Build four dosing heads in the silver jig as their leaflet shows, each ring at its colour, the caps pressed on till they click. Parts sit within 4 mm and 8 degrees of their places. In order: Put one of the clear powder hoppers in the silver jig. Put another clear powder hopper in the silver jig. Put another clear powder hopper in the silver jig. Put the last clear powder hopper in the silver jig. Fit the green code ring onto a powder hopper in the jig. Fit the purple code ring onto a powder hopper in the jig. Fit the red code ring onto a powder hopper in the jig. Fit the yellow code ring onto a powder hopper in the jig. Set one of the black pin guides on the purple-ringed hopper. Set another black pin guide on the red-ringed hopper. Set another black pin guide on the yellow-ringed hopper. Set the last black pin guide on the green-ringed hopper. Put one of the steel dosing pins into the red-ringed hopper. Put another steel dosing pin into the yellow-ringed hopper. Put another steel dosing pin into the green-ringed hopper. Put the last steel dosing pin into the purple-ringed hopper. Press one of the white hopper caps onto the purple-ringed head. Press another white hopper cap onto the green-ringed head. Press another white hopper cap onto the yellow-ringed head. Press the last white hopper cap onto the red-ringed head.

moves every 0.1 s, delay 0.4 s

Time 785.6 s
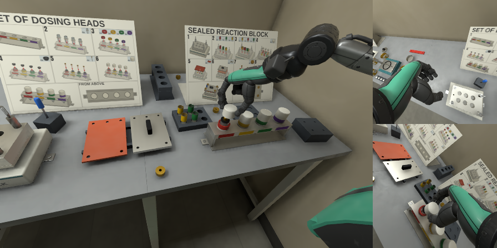C542 R535564339500600501432500573029t515524624i524568626m507568626r490542556l478542551e618523270 L356513300535593512581477446044t515483624i521424625m504424625r488424622l472422610e384510215 E474530

R501505500
R500504499
R500503500
R500503500
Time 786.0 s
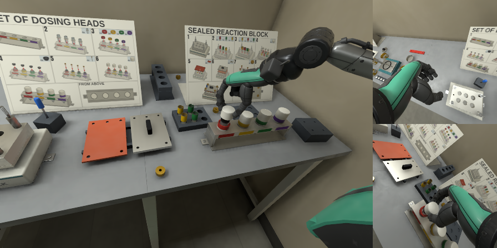C542 R534565339500600501431500573028t515525624i524568625m507568625r490543556l478541551e618523271 L356513300535593512581477446044t515483624i521424625m504424625r488424622l472422610e384510215 E474530

R501503500
R500504500
R500505500
R500506500
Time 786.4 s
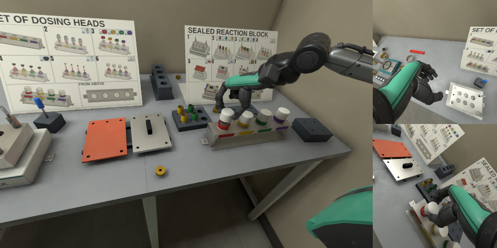C542 R534567339500600501431500573028t515525624i525568625m507568625r490542556l478541551e618523270 L356513300535593512581477446044t515483624i521424625m504424625r488424622l472422610e384510215 E474530

R501506499
R500505499t506543481r500501500
R500505500
R500506500
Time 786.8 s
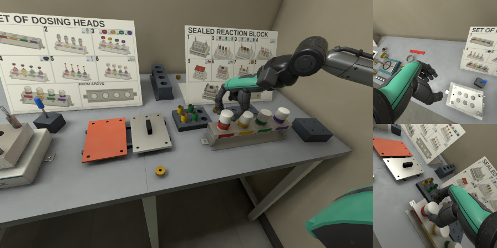C542 R534569340500600501431500573028t515525624i525568625m507568625r490542556l478541551e618523270 L356513300535593512581477446044t515483624i521424625m504424625r488424622l472422610e384510215 E474530

R500507500
R500509500
R500511500
R500513500
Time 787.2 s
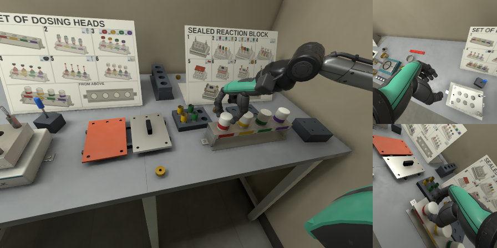C542 R534571340500600501431499573028t515525624i525568625m507568625r490543556l478541551e618523270 L356513300535593512581477446044t515483624i521424625m504424625r488424622l472422610e384510215 E474530

R500514500
R500501501500500500500
R500500501499500500500
hold
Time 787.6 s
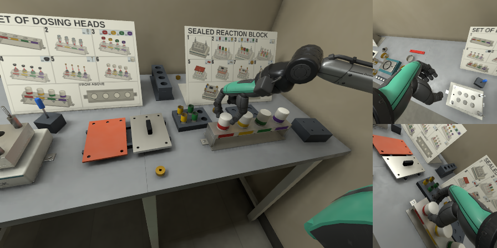C542 R534572340500600502432499573028t514525624i524567625m507567625r490543556l478541551e618523271 L356513300535593512581477446044t515483624i521424625m504424625r488424622l472422610e384510216 E474530

hold
hold
hold
R500502500t504536486i497483494m498482492
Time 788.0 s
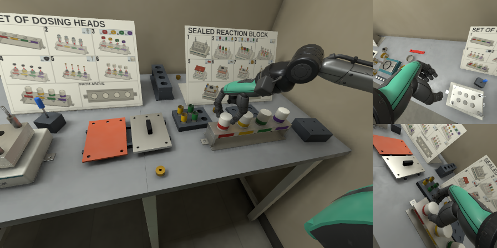C542 R534572340499600501432499573028t514524624i524567625m507567625r490543556l478541551e618522270 L356514300535593512581477446044t515483624i521424625m504424625r488424622l472422610e384510216 E474530

R500502499499500499500t501515497i499493499m499493498
Rt500499500i500501500m501500500
Rt500499500i500501500m501501500
Rt500499500i500502500m501502500
Rt500499500i500502500m500502500
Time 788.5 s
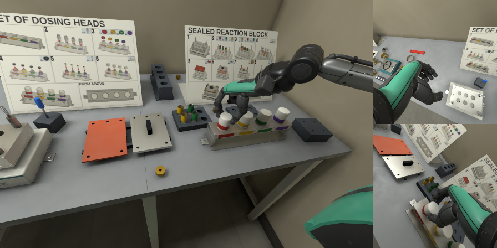C542 R534572340499600501432499573028t514524624i524567625m507567625r490543556l478541551e618522270 L356513300534593512581477446044t515483624i521424625m504424625r488424622l472422610e384510216 E474530

Rt500495500i500505500m500505500r500499501l500500501
Rt501492500i500509500m499510500r500498503l500499503 L500500500
R500499500t501495500i499507500m499507500r500497504l501497504
Ri499502500m499503500r500499506l501498505
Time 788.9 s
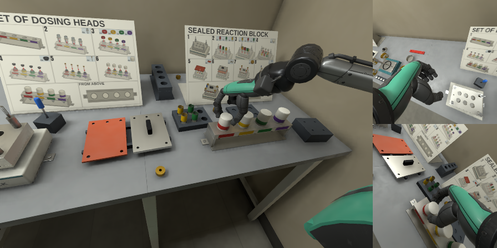C542 R534572340500600500432500573033t514521624i525570625m508570625r490543556l478541551e618523270 L356513300535593512581477446044t515483624i521424625m504424625r488424622l472422610e384510215 E474530

Rt500501500r500499505l501500503
Ri500499500r500499503l500500502
Rm500499500r500500502l500500502
Rr500500502
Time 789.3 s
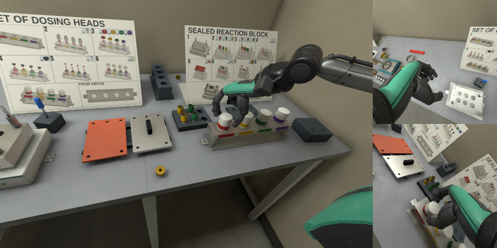C542 R534572339500600500432500573048t515515624i524578625m507578625r490541560l478539554e618523270 L356513300535593512581477446044t515483624i521424625m504424625r488424622l472422610e384510215 E474530

Rl501500502
R500496500
R500492500r500500501
R500486500l500500501
R500483499t500498500i500502500m500502500
R505480498t500493500i500508500m500508500
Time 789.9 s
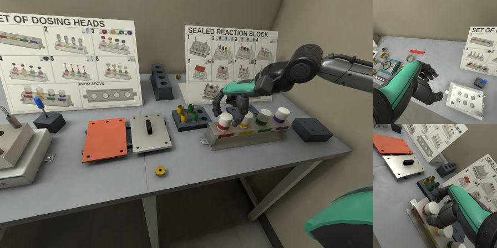C542 R534572340500600500432500573046t515516624i524577625m507577625r490540565l479539558e618523270 L356513300535593512581477446044t515483624i521424625m504424625r488424622l472422610e384510215 E474530

R512479496t500487500i500513500m500513500
R522475492t500484500i500516500m500516500
R530472489
R534471487
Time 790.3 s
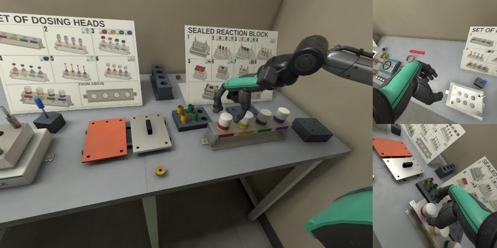C542 R534568339500600500432500573046t515516624i524577625m507577625r490540566l479539560e618523270 L356513300535593512581477446044t515483624i521424625m504424625r488424622l472422610e384510215 E474530

R534473488
R530477489
R525481491
R518486493
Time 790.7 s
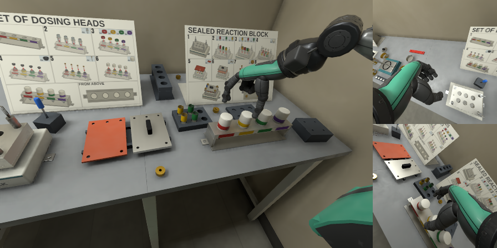C542 R542558337500600501432500573080t515500625i524594626m507594626r490540566l479539560e620518262 L356513300535593512581477446044t515483624i521424625m504424625r488424622l472422610e384510215 E474530

R512491496
R506496498500499500500
hold
hold
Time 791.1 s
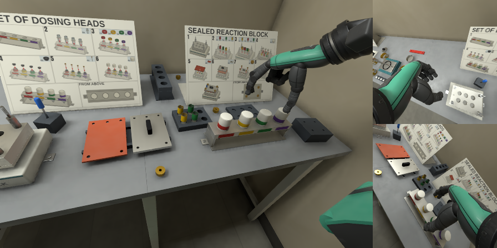C542 R554548333500600501432500573083t515498624i524596625m507596626r490540566l479539560e621515250 L356513300535593512581477446044t515483624i521424625m504424625r488424622l472422610e384510216 E474530

hold
hold
hold
hold
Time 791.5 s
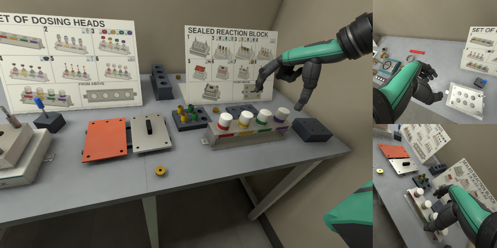C542 R557546332500600501431499573083t515498624i524596625m507596626r490540566l479539560e621516247 L356513300535593512581477446044t515483624i521424625m504424625r488424622l472422610e384510215 E474530

hold
hold
hold
hold
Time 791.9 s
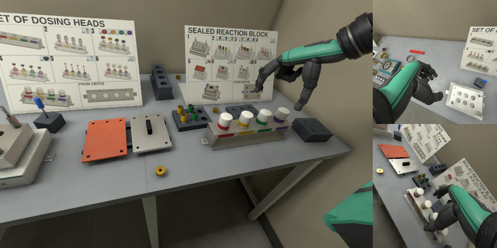C542 R557546332500600501431500573083t515498624i524596625m507596626r490540566l479539560e621516247 L356513300535593512581477446044t515483624i521424625m504424625r488424622l472422610e384510215 E474530

hold
hold
hold
hold
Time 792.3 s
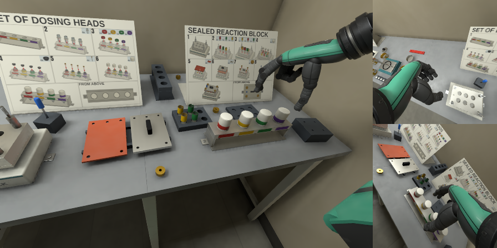C542 R557546332500600501431500573083t515498624i524596625m507596626r490540566l479539560e621516247 L356513300535593512581477446044t515483624i521424625m504424625r488424622l472422610e384510215 E474530

done
